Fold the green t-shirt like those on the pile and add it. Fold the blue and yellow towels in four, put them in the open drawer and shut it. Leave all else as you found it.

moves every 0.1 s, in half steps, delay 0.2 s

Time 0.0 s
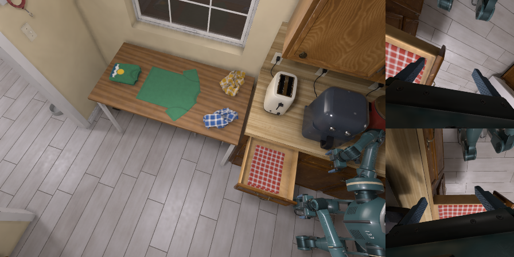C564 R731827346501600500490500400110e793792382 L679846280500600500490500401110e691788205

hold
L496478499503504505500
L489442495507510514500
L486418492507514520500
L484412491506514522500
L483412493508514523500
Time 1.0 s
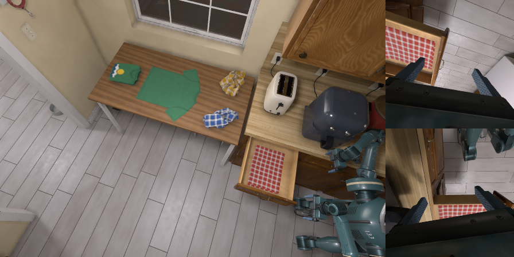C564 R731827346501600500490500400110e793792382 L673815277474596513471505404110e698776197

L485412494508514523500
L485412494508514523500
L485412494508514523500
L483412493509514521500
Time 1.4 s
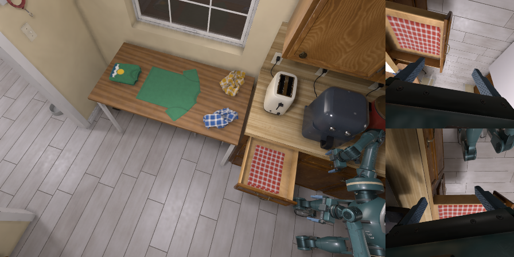C564 R731827346501600500490500400110e793792382 L670795276460589523460505409110e703770193

L485412494507514520500
L486410492506514522500
L487412494508514523500
L485412494508514523500e519482491
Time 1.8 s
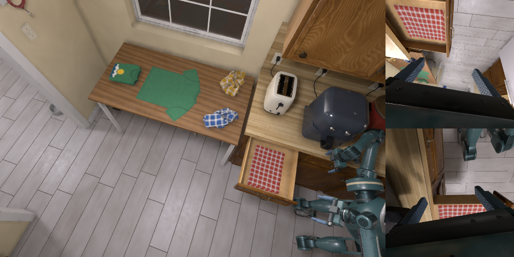C564 R731827346501600500490500400110e793792382 L667779275451581531451503413110e707766190

L485412494508514523500e520482493
L491434495506510516500
L497472497504506507500
L498494499
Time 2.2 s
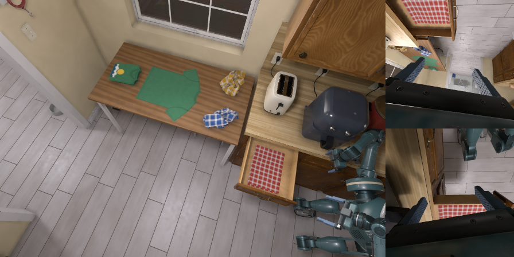C564 R731827346501600500490500400110e793792382 L664761273443571541442500418110e710763189

L498500499500500500500
hold
hold
B500501500
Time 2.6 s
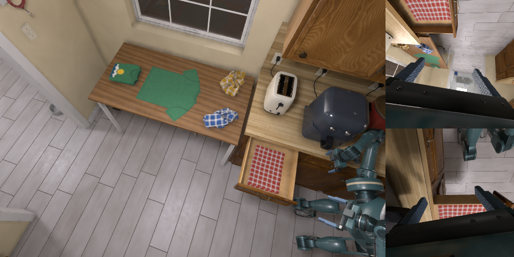C564 R731827346501600500490500400110e793792382 L664760273443571542441500419110e710763189

B501503499
B501505498
B502508498
B502511498
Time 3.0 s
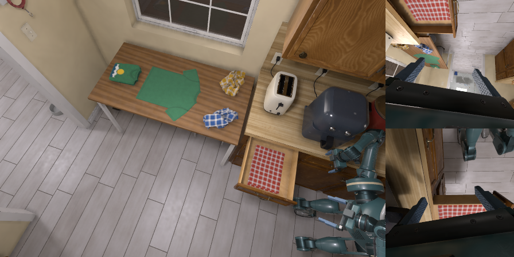C564 R730827345501600500490500400110e793792381 L664760273443571542441500419110e710763188

B503515497
B504517495
B504519495
B504521495
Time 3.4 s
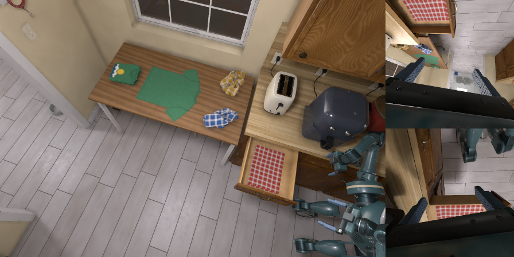C564 R729827339501600500489500401110e792792375 L662760267443571542440500420110e707763183

B505524494
B506526493
B506529492
B507531492
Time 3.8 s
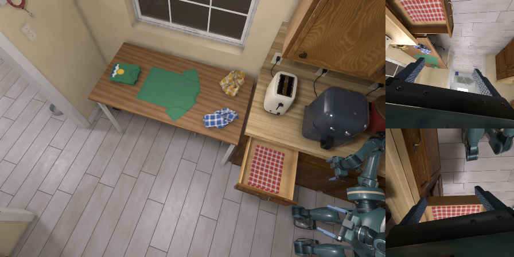C564 R728827329501600500487500401110e791792365 L659760259444571543439500421110e703763175

B507532492
B507533492
B507535491
B508537491
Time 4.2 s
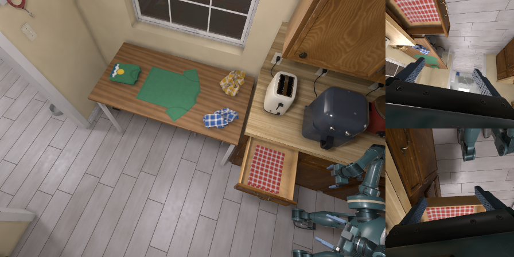C564 R725827319501600500485500401110e790792351 L655760250445571545437500422110e697763163

B508538490
B509538490
B509539490
B509539490
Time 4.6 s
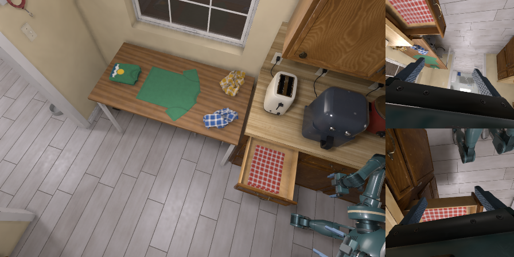C564 R722827303501600500482500402110e787792335 L649760236447571546435500424110e689763150

B508540490
B508540490
B509540490
B509540490
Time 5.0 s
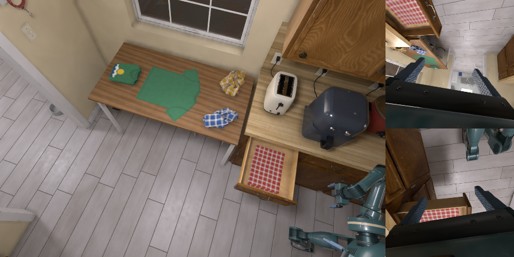C564 R718827289501600500479500402110e784792318 L644760225448571548433500426110e680763136

B509540490
B508539490
B508537490
B508536490
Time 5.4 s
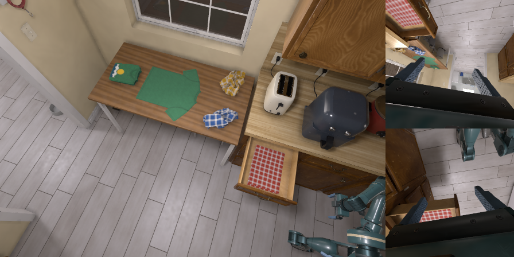C564 R713827273501600500476500403110e780792301 L637760211450571550430500429110e671763122

B508535491
B508534492
B507533492
B506531492
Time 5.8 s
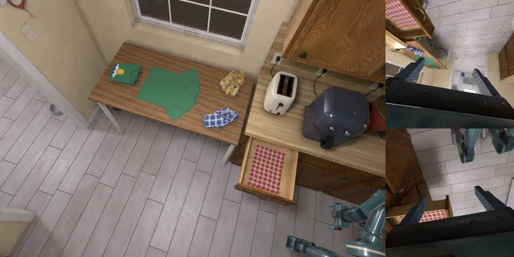C564 R709827260501600500473500404110e777792287 L630760200451571551428500430110e662763110

B506529492
B506526493
B505524494
B505522495
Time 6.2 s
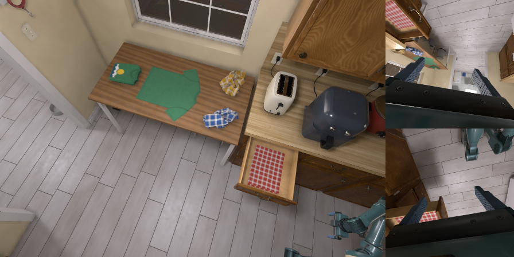C564 R705827251501600500471500404110e774792274 L626760193452571552427500432110e655763101

L502500501 B504520495
B504517495
B503514496
B502512497
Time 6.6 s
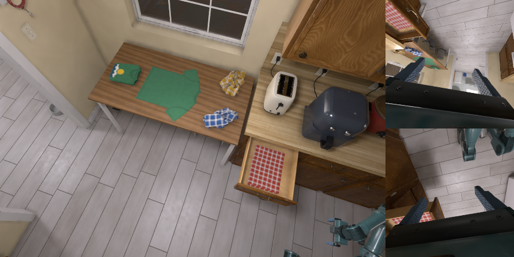C564 R703827243501600500470500405110e771792266 L622760187453571553426500433110e650763094

B502509498
B501506499
B501503499
hold
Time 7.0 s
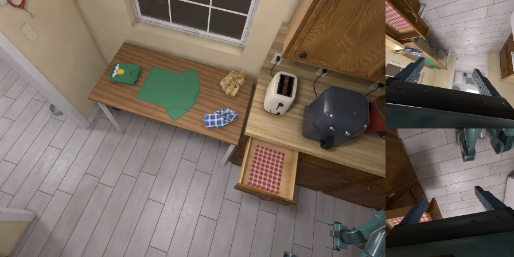C564 R701827240501600500469500405110e770792262 L621760184453571553425500434110e648763091

B504500500
B508500500
B513501500
B517501500
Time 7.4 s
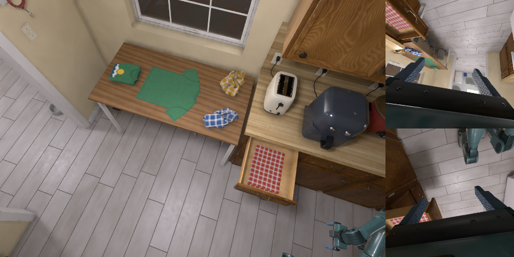C564 R699827240501600500469500405110e768792262 L619760184453571553425500434110e646763092

B522501500
B526500500
B530500500
B534501501
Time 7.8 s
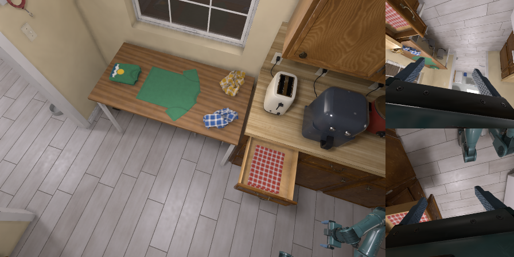C564 R691827243501600500469500405110e760792265 L611760187453571553425500434110e637763094

B539501501
B542501500
B546501500
B549501500
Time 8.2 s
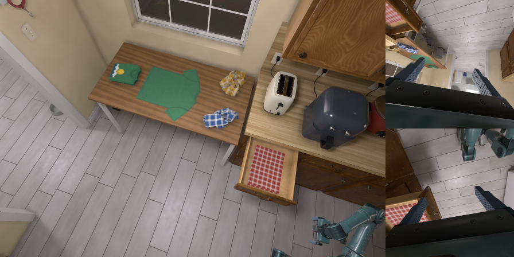C564 R673827248501600500469500405110e744792270 L593760192453571553425500434110e622763099

B553501500
B556501500
B559501501
B562501501
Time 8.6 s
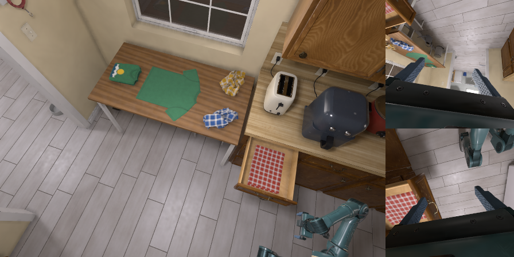C564 R651827255501600500469500405110e723792276 L570760199453571553425500433110e600763105

B564501500
B566501500
B568501500
B570501501
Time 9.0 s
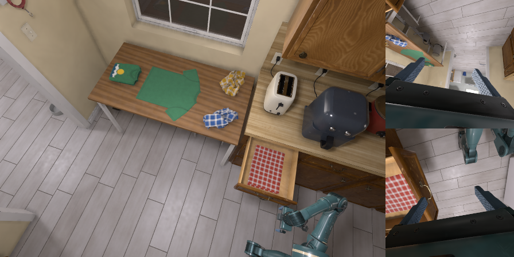C564 R624827263501600500469500405110e696792284 L543760207453571553425500433110e574763113

B573501501
B574502500
B575502500
B574501500
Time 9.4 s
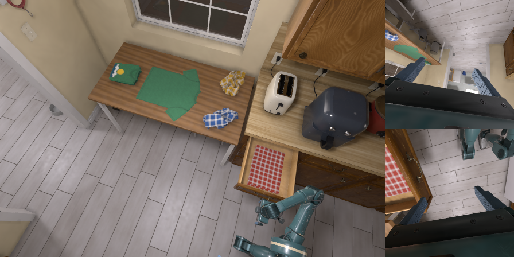C564 R597827271501600500469500405110e666792294 L517760215453571553426500433110e544763122

B576501501
B576501501
B576502500
B576502500
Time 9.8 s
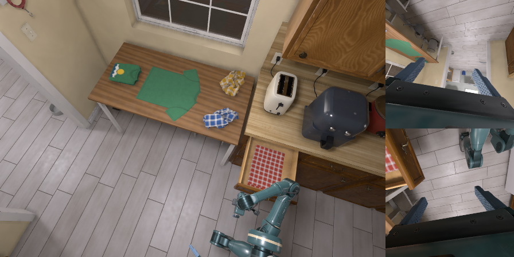C564 R562827282501600500470500405110e635792303 L482760225453571553426500433110e513763132

B576501500
B574501501
B573501501
B571502500
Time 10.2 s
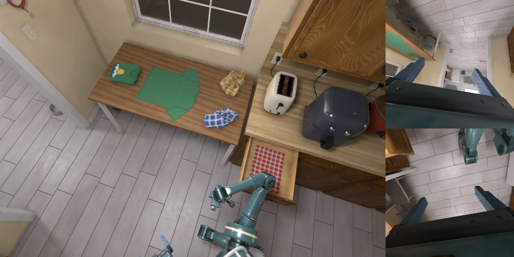C564 R531827292501600500470500405110e603792313 L451760235453571553426500433110e482763141

B570502500
B568501500
B567501501
B564501501
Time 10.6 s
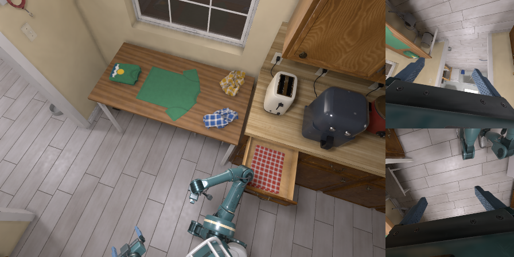C564 R505827299501600500470500405110e574792321 L425760242453571553426500433110e453763150

B561501500
B558501500
B556501500
B553501501
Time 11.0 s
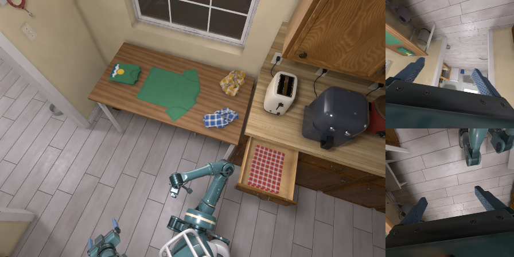C564 R477827308501600500470500405110e548792329 L396760251453571553426500433110e427763158

B549501500
B545501500
B541501500
B538501501
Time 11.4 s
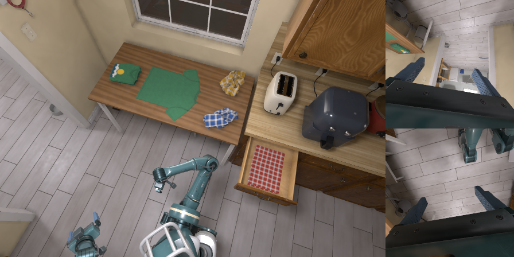C564 R459827313501600500470500405110e527792335 L379760256453571553426500433110e406763164

B534500500
B530500500
B525500500
B521501500
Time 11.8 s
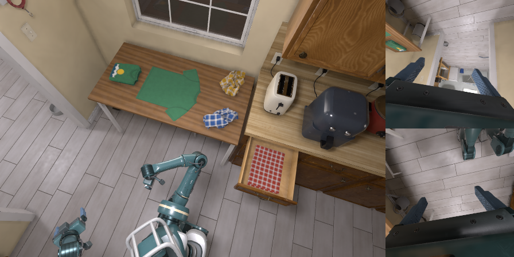C564 R444827317501600500470500405110e513792340 L364760260453571552426500433110e392763168

B517501500
B512500500
B507500500
hold
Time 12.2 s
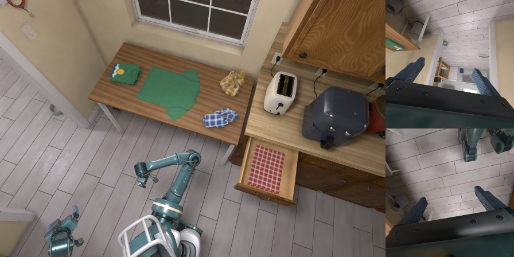C564 R437827319501600500470500405110e505792342 L357760262453571552426500433110e385763170

B503501497
B506503492
B511506484
B515508477
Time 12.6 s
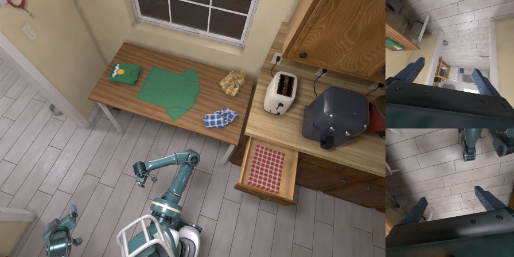C564 R436827320501600500468500405110e505792342 L355760264453571553425500434110e382763171

B519510470
B524512464
B528514458
B532515452
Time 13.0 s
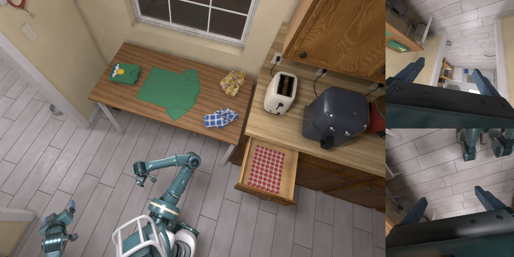C564 R436827320500600500461500408110e506792336 L351760271458571557420500440110e370763177

B536517447
B539519441
B542520436
B545521432
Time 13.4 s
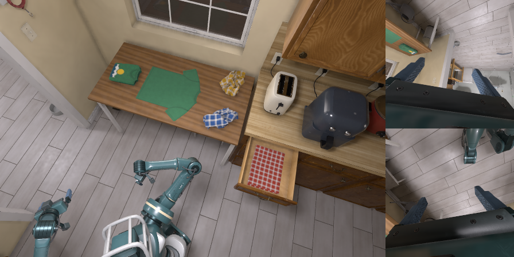C564 R435827322500600499447500415110e507792327 L344760287467571563411500454110e347763191

B548522428
B551523424
B553524422
B554525420
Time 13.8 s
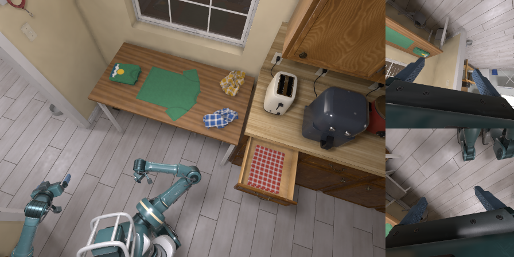C564 R435827324500600499430500429110e507792313 L338760310482571568403500474110e321763215

B556525417
B556525415
B557525414
B557525415
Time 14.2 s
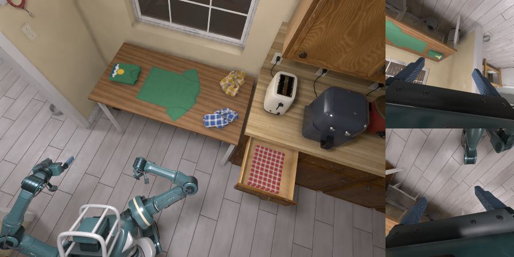C564 R436827327500600499413500451110e502792298 L339760340501571571400500502110e298763249

B557525416
B556525417
B554525418
B553525420
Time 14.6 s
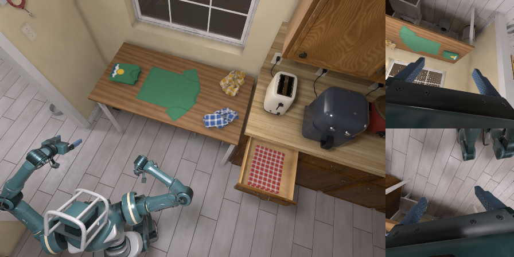C564 R437827329500600499404500471110e494792285 L345760363517571569403500524110e284763289

B552524422
B550523426
B547521429
B545520433
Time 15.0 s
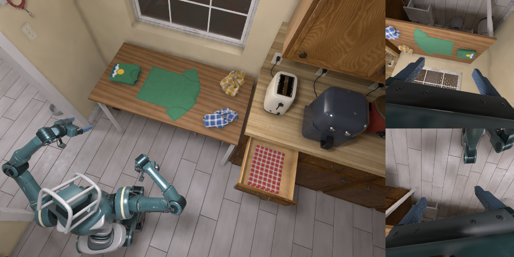C564 R438827331500600499400500495110e484792274 L357760386532571563411500546110e280763327

B541519438
B538519443
B534517448
B530515454
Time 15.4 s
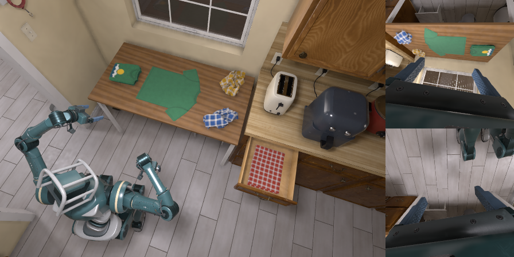C564 R440827332500600499401500514110e474792268 L371760401544571555421500562110e284763358

B526513460
B522511467
B517509474
B513507480
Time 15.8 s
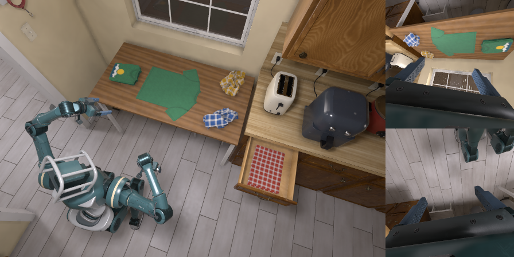C564 R441827332500600499403500526110e467792265 L381760410550571550430500571110e290763378

B509504486
B504502493
hold
hold
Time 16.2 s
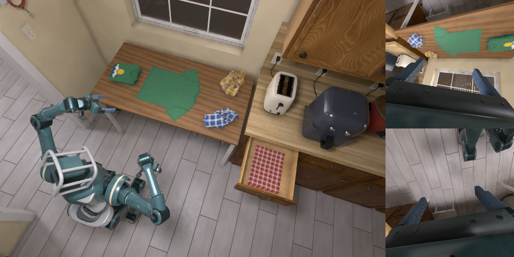C564 R442827333500600499405500530110e464792264 L385760413552571547433500574110e292763385

hold
hold
R500498500 L500498500
R500488500e500490500 L500488500e500488500
R500474500e500474500 L500474500e500474500
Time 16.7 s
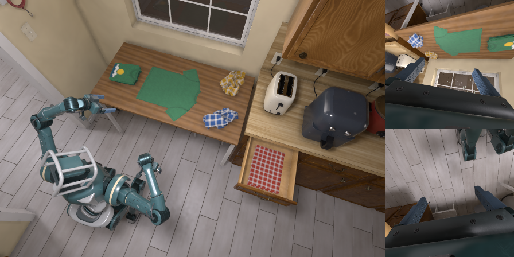C564 R442827332500600499405500530110e464792264 L385760412552571547433500574110e292763385

R500460500e500460500 L500460500e500462500
R500450500e498452499 L500450500e505456497
R500450500e498452499 L500450500e503454497
R500454500e500456500 L500454500e501456498
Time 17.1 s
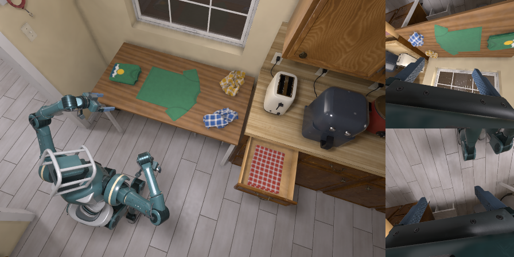C564 R442819332500600499405500530110e464784264 L385752413553571547433500574110e293756384

R500458500e500458500 L500458500e500458500
R500460500e500458500 L500458500e500458500
R500460500e500458500 L500460500e499458502
R500458500e502458501 L500460500e498458501
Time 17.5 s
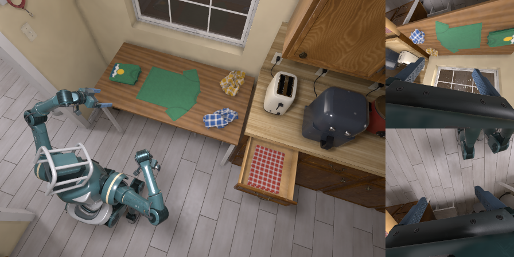C564 R442809332500600499405500530110e464775264 L385742412552571547433500574110e293746384

R500466500e502464501 L500466500e495460505
R500482500e504476499 L500480500e495472505
hold
hold
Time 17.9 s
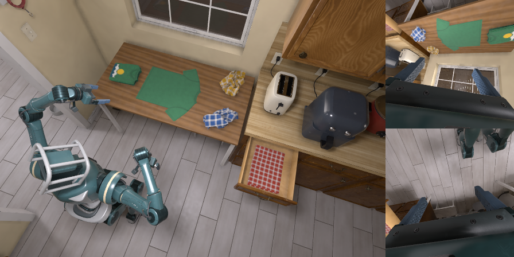C564 R442802332500600499405500530110e464767264 L385735412553571547433500574110e292738385

R500498500
hold
hold
B502499500
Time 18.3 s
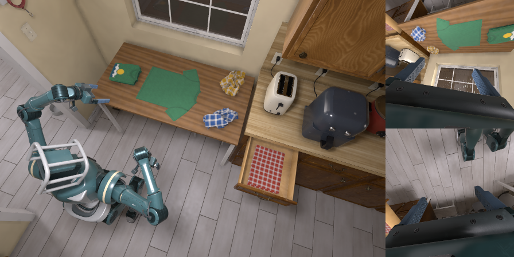C564 R442802332500600499405500530110e464767264 L385735412552571547433500574110e292738385

B508498500
B517495500
B526492500
B535490500
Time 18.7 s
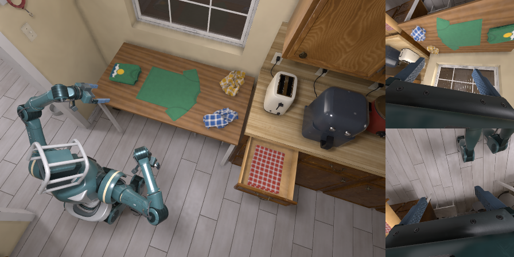C564 R443802334500600499405500530110e466767267 L386735414553571548433500574110e294738388

B543488500
B549486500
B555483499
B560482499
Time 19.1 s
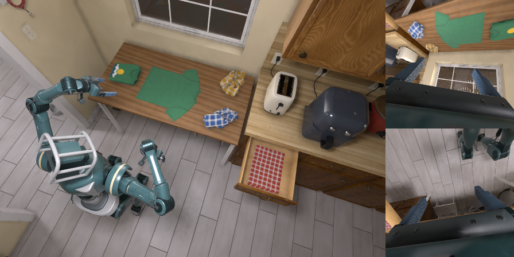C564 R452802348500600499405500530110e476767282 L395735428553571547433500574110e305738403

B564481500
B565481500
B567481500
B567481499
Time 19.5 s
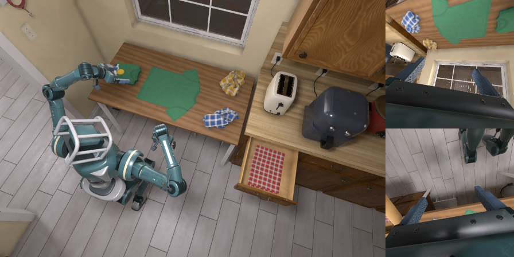C564 R468802371500600499405500530110e492767305 L411735451553571547433500574110e321738426

B565481499
B562481500
B559483500
B554484500
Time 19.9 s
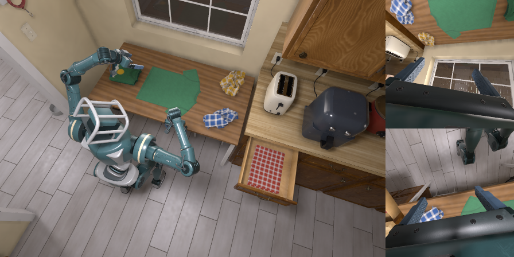C564 R484802395500600499405500530110e509767329 L428735476553571547433500574110e337738451

B548486499
B540488500
B532491500
B524493500
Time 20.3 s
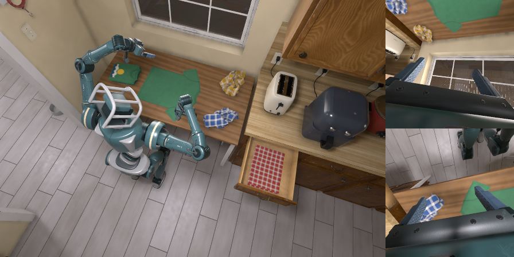C564 R498802415500600499405500530110e521767348 L441735495553571547433500574110e350738469

B516495500
hold
hold
hold
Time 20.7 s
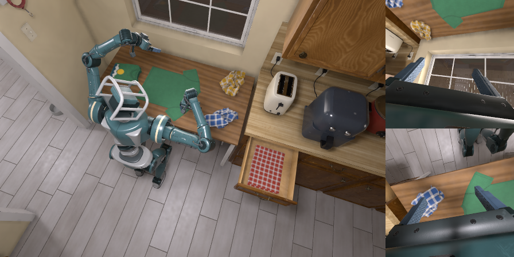C564 R503802423500600499405500530110e526767354 L447735503553571547433500574110e354738475

hold
hold
hold
hold
